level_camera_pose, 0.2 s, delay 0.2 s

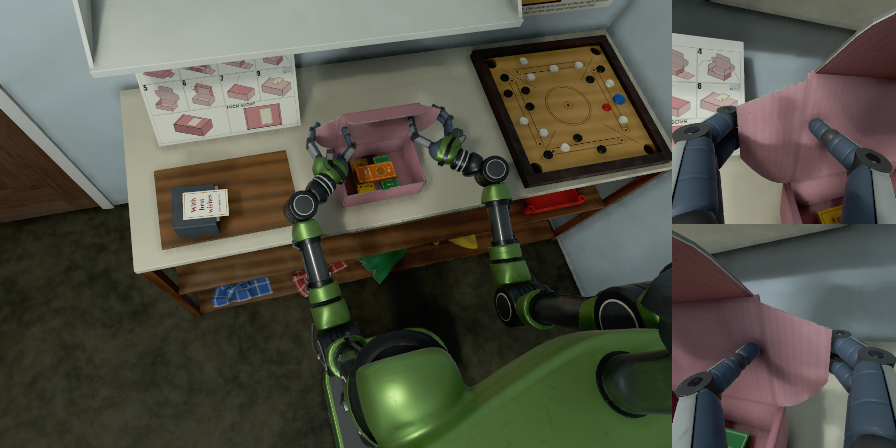R 325 968 706, -48 1 88, 88 0 48, 54, tips 0 -35 145, 12 36 146, -12 36 147. L 74 967 644, 2 0 100, 100 0 -2, 54, tips 0 35 145, 12 -36 147, -12 -36 147. Base. Camera 1900, 8 93 37, 100 -9 0
R581742427452501588588500548054t500500500i500500500m500500500 L519742411502500600600500498054t500500500i500500500m500500500 B500500500

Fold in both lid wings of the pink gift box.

R580742423481503598598500519046t500506499i500495500m500495500 L521742409471503596596500529049t500495499i500503500m500503500
